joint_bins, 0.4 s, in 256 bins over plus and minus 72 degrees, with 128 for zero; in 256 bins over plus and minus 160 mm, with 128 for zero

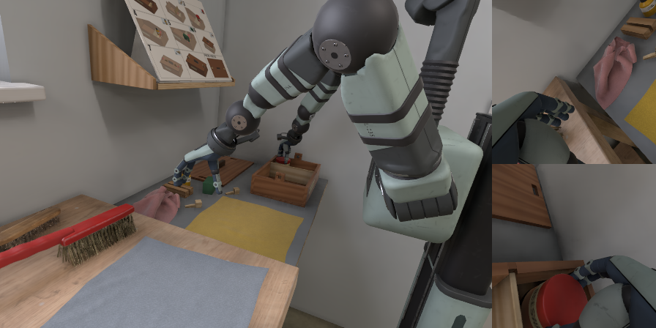R joints 143 13 -23 114 13 5 28, 460 -463 884, 0 1 -100, 57 -82 -1, 57, tips 12 7 104, 20 76 105, 6 77 105, -8 36 48. L joints 152 34 35 121 45 1 -13, 496 202 987, 0 0 -100, -100 0 0, 81, tips 13 10 103, 18 -89 104, 3 -89 105, -11 -90 102. Torso joints 664. Base. Camera 188 735 1259, 33 -89 -32, -92 -38 10

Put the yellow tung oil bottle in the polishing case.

125 129 129 128 128 130 129 132 127 118 135 129 134 130 129 133 130 128 129 127 128 128 128 128 128 128 128 255 128 128 128 128 128 128 128 128 128 128 128 128 128 128 128 128
